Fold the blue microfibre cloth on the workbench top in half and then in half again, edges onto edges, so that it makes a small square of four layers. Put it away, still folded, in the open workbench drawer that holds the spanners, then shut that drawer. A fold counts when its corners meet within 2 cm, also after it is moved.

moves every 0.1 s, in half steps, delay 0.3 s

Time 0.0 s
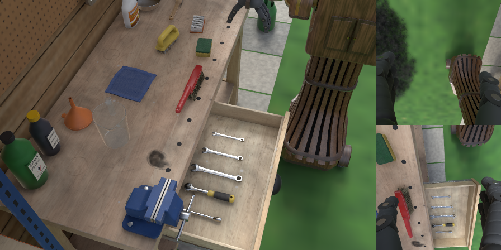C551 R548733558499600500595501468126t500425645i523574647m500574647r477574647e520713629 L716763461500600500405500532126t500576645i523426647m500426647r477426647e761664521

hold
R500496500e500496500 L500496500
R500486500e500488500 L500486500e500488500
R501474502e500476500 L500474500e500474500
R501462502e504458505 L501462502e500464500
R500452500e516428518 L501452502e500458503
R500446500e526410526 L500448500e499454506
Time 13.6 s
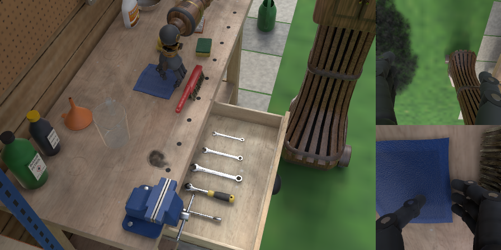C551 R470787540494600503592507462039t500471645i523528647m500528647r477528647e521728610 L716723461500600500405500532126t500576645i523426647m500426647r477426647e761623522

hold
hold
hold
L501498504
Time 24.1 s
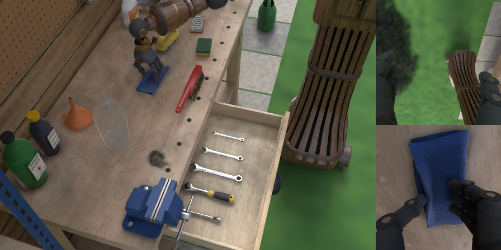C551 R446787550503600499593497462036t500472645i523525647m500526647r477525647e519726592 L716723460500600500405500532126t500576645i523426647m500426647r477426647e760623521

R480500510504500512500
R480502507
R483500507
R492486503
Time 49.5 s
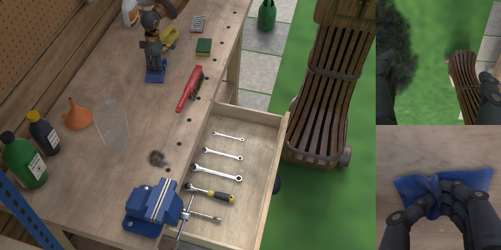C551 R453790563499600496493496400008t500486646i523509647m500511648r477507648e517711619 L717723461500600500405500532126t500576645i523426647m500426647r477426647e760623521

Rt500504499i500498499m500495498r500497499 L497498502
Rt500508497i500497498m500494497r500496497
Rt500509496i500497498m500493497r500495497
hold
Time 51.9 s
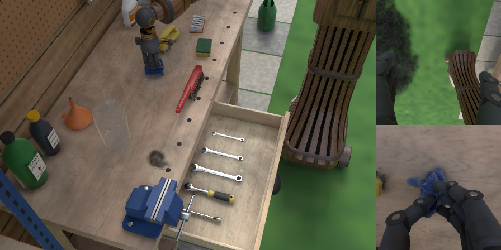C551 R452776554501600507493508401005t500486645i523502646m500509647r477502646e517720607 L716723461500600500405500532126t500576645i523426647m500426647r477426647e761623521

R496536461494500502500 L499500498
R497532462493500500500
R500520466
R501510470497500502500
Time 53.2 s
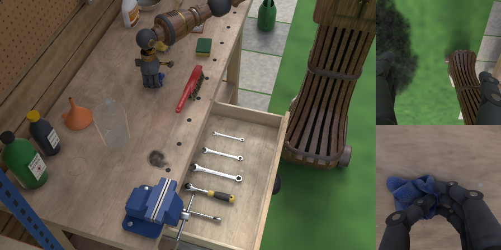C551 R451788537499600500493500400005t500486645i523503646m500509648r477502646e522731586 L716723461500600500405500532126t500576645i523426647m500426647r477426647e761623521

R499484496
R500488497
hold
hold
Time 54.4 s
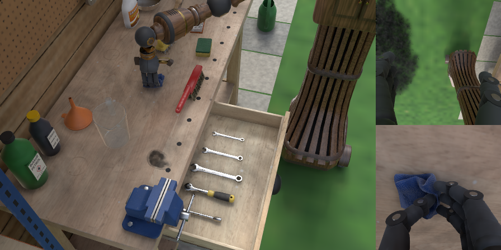C551 R451785536500600500493500400005t500486645i523502646m500509648r477502646e521730585 L716723461500600500405500532126t500576645i523426647m500426647r477426647e761623521

R497502507500508500500
R497504507500510500500 L499500498
R498502504500510500500
R497502502500510500500
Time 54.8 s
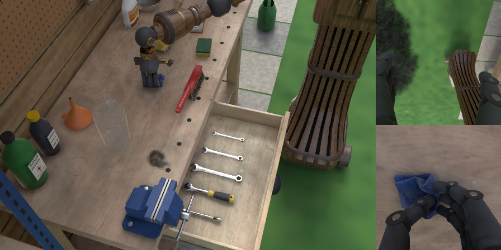C551 R451785536500600500491500400005t500486645i523502646m500509648r477502646e521730584 L716723461500600500405500532126t500576645i523426647m500426647r477426647e761623521

R498502504500512500500
R498502504500510500500
R498502504500510500500
R500502503500510500500
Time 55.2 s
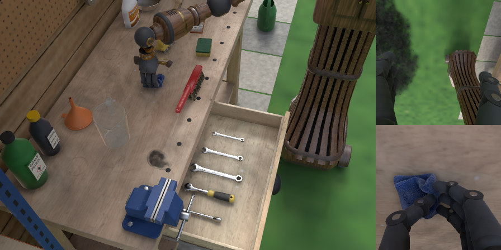C551 R450786536500600500484500401005t500486645i523502646m500509648r477502646e521730585 L716723461500600500405500532126t500576645i523426647m500426647r477426647e760623521

R498502504500510500500
R497502502500510500500
R497500502500510500500
R499500506500510500500
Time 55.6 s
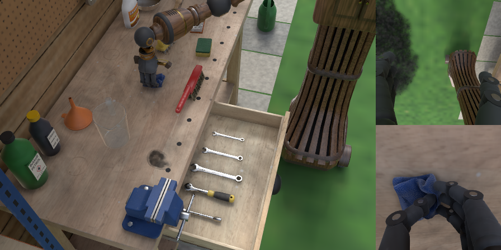C551 R450786537500600500476500403005t500486645i523502646m500509648r477502646e521730585 L716723460500600500405500532126t500576645i523426647m500426647r477426647e760623521

R497502507500510500500
R496504505500510500500 L499500498
R497504502500510500500
hold
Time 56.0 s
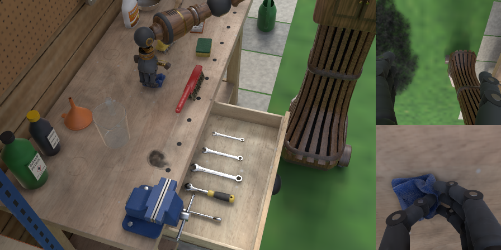C551 R450786538500600500469500405005t500486645i523502646m500509648r477502646e521730584 L716723461500600500405500532126t500576645i523426647m500426647r477426647e760623522

hold
R501484502502500499500
R498470501505500496500
R500460500508500497500
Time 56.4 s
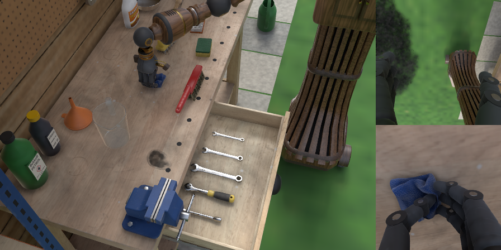C551 R449787538500600500464500407005t500486645i523502646m500509648r477502646e521730585 L716723460500600500405500532126t500576645i523426647m500426647r477426647e760623521

R502458499508500497500
R503460500506500498500
R501466502506500498500
R501480502
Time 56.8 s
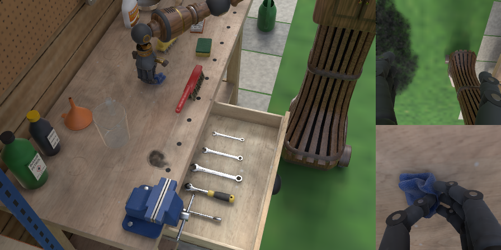C551 R449781538502600504464504407005t500486645i523502646m500509648r477502646e521727582 L716723461500600500405500532126t500576645i523426647m500426647r477426647e761623521

L500498503
R500500503
R500500500
R500500497
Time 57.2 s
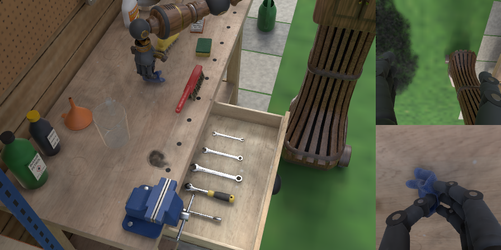C551 R449775539503600507464508407005t500486645i523502646m500509648r477501646e520725580 L716723461500600500405500532126t500576645i523426647m500426647r477426647e761623521

hold
hold
hold
R500500503
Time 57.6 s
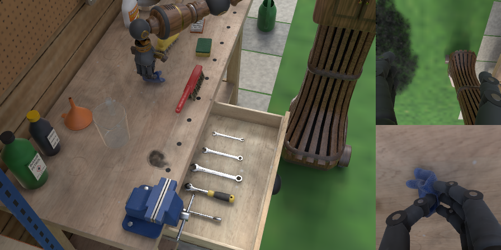C551 R449775539503600507464508407005t500486645i523502646m500509648r477501646e520725580 L716723460500600500405500532126t500576645i523426647m500426647r477426647e761623521

R501496504
R505486516498500501500
R508476529497500502500
R512472541496500501500
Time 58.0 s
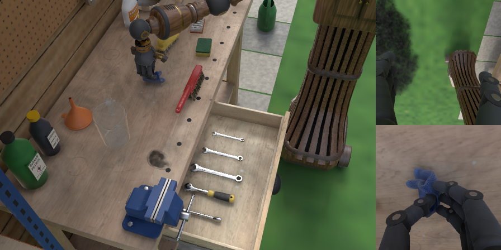C551 R449775539503600507464508407005t500486645i523502646m500509648r477501646e520725580 L716723461500600500405500532126t500576645i523426647m500426647r477426647e761623521

R516474550
R519484553497500500500
R520492552 L501498502
R516500543499502498500
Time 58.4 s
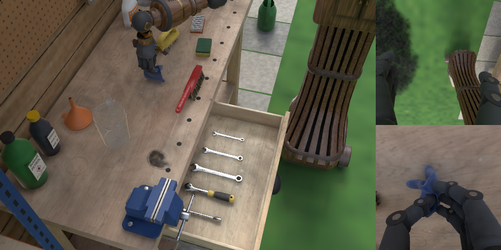C551 R451771545501600505464505407005t500486645i523502646m500509648r477501646e518725591 L716723460500600500405500532126t500576645i523426647m500426647r477426647e761623521

R508508529 L498500497
R500520503
R493526483
R490530473
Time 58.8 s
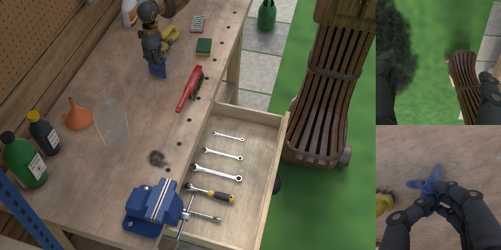C551 R455769554501600504464505407005t500486645i523502646m500509648r477501646e516716610 L716723461500600500405500532126t500576645i523426647m500426647r477426647e760623522

R491528474 L500500500
R495530476
R496530481
R497530485497500502500
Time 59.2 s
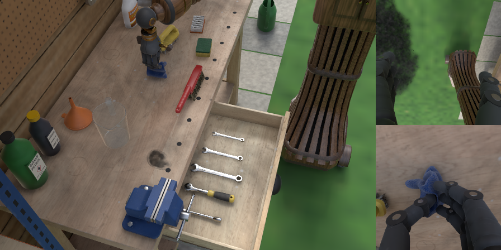C551 R454775551502600504464505407005t500486645i523502646m500509648r477501646e517721605 L716723461500600500405500532126t500576645i523426647m500426647r477426647e760623521

R497528492
R499516498
hold
R500498500
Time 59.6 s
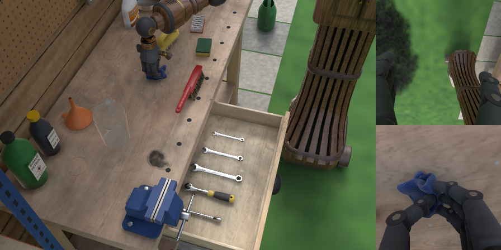C551 R452782547501600503464503407005t500486645i523502646m500509648r477501646e519727598 L716723460500600500405500532126t500576645i523426647m500426647r477426647e760623521

hold
hold
R500500497
hold
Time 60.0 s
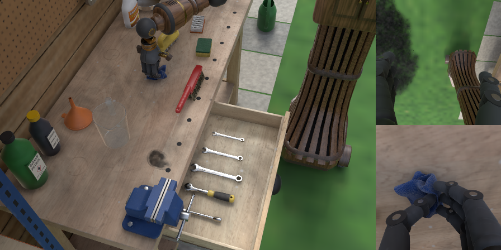C551 R452783548501600503464503407005t500486645i523502646m500509648r477501646e520728598 L716723461500600500405500532126t500576645i523426647m500426647r477426647e760623521

hold
hold
R495500494
R490502483
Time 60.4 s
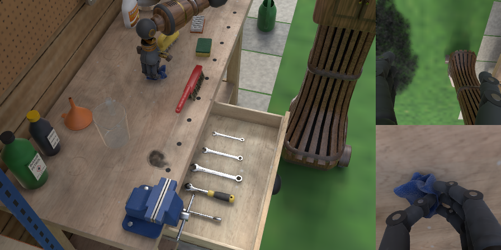C551 R452783547501600503464503407005t500486645i523502646m500509648r477501646e520728598 L716723461500600500405500532126t500576645i523426647m500426647r477426647e761623521

R487504475
R487504472
R488502474 L501498502
R488504474498500501500
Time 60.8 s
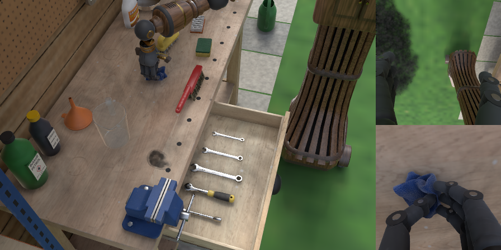C551 R451784544501600503464503407005t500486645i523502646m500509648r477501646e520728594 L716723460500600500405500532126t500576645i523426647m500426647r477426647e761623521

R488510477497500502500
R486512478 L497500500
R486510478497500502500
R489506478
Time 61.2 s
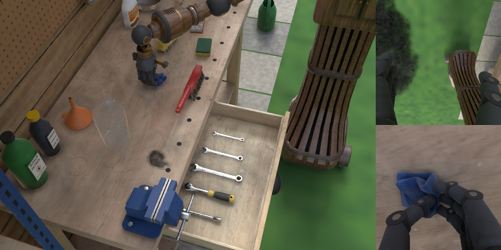C551 R448785538501600502464502407005t500486645i523502646m500509648r477501646e521728583 L716723461500600500405500532126t500576645i523426647m500426647r477426647e761623522

R496504488
R499500496
hold
R500500503
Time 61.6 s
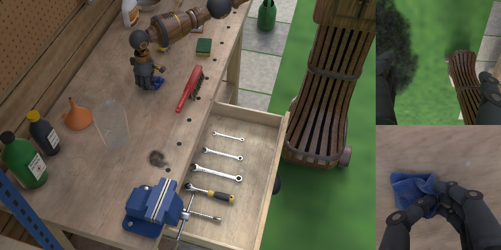C551 R446787534500600500463500407005t500486645i523502646m500509648r477501646e521725575 L716723461500600500405500532126t500576645i523426647m500426647r477426647e760623521

R500500500
hold
R501500494
hold
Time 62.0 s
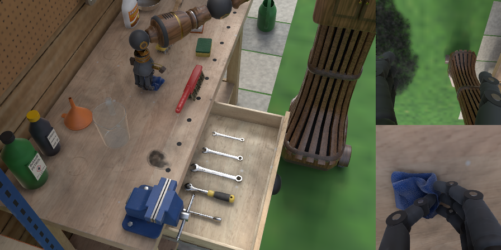C551 R445787535500600500463500407005t500487645i523502646m500509648r477501646e521725574 L716723461500600500405500532126t500576645i523426647m500426647r477426647e760623521

hold
hold
R502484506
R503468510
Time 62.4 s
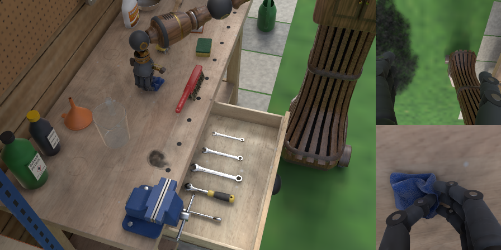C551 R445787534500600500464500407005t500487645i523502646m500509648r477501646e521725573 L716723461500600500405500532126t500576645i523426647m500426647r477426647e761623521

R503456515 L500500500
R505446516 L500500500
R508442521
R510448527
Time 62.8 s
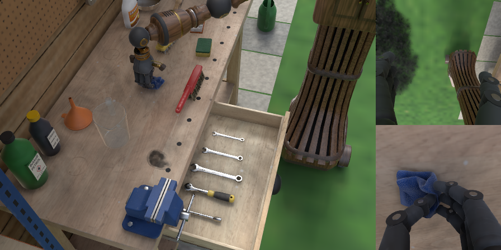C551 R446783535500600500464500407005t500487645i523502646m500509648r477501646e521725576 L716723461500600500405500532126t500576645i523426647m500426647r477426647e761623521

R511472529
R511496532
R512516533
R511524536
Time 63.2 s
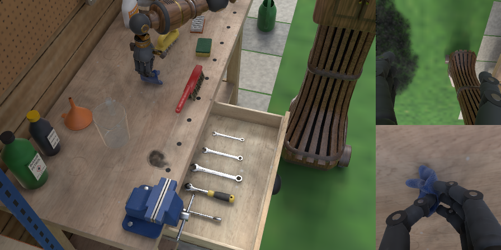C551 R448772539499600500464500407005t500487645i523502646m500509648r477501646e519725585 L716723461500600500405500532126t500576645i523426647m500426647r477426647e760623521

R513526538
R515524541 L502498503
R515524538
R512526533
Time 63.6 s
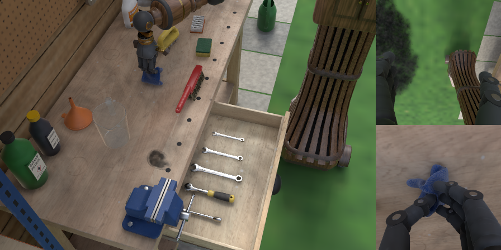C551 R450775546500600500464500407005t500487645i523502646m500509648r477501646e518724597 L716723460500600500405500532126t500576645i523426647m500426647r477426647e761623521

R507530527497500500500
R505532521496502501500
R506530515496502501500
R505526511496500501500
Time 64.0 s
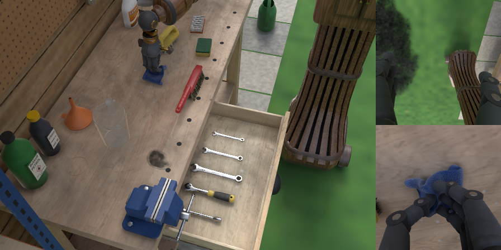C551 R453780553500600500464500407005t500487645i523502646m500509648r477501646e518721609 L716723461500600500405500532126t500576645i523426647m500426647r477426647e760623522

R503526508496500501500
R502526503497500502500
R500518500
hold
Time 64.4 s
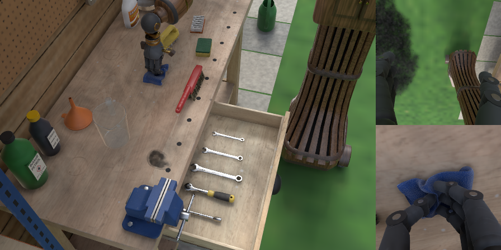C551 R454787556499600497464497407005t500487645i523502646m500509648r477501646e518718615 L716723461500600500405500532126t500576645i523426647m500426647r477426647e760623521

hold
hold
R501506502t500506498m500493498
R502508506t500499499i500508501m500501499r500507501
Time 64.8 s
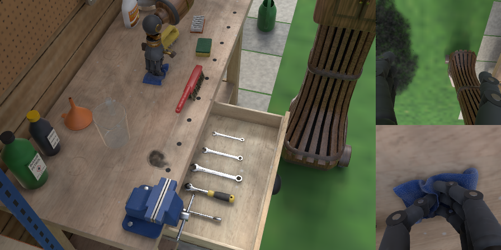C551 R454790557498600496464495407004t500487645i523502646m500509647r477501646e518718616 L717723461500600500405500532126t500576645i523426647m500426647r477426647e761623521

R503508508t500485500i500523502m500517500r500518501
R503508510t500475500i500528501m500524499r500530501
R503508510t500473500i500525500m500522499r500527500 L497498502
R503506508t500475500i500526499m500523499r500528500 L497498500
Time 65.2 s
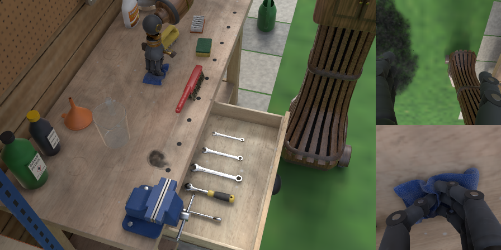C551 R455790557498600496464495407006t500487645i523505646m500511647r477503646e518717617 L716723460500600500405500532126t500576645i523426647m500426647r477426647e761623521

R502508506t500479499i500521498m500519498r500524498
R502506506t500481499i500518498m500516498r500520498
R504506509t500483500i500511499m500511499r500516498
R503506510i500506500r500510499
